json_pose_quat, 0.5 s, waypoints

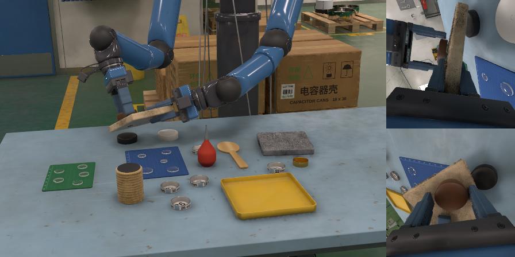R 557 -323 901, 36 30 -88, -81 -36 -46, 69. L 562 -248 894, 13 -95 -28, 36 31 -88, 23. Base. Camera 2040 -29 1372, -94 -7 -33, -6 100 -3
{"right": {"position": [0.557, -0.323, 0.901], "rotation": [0.230, -0.823, 0.514, -0.076], "gripper": 0.069}, "left": {"position": [0.562, -0.248, 0.894], "rotation": [0.162, 0.109, 0.792, -0.579], "gripper": 0.023}, "base": [0.000, 0.000, 0.000]}

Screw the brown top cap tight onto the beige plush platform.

{"right": {"rotation": [0.196, -0.942, 0.231, -0.144]}, "left": {"position": [0.561, -0.247, 0.895], "rotation": [0.163, 0.108, 0.790, -0.581], "gripper": 0.000}}
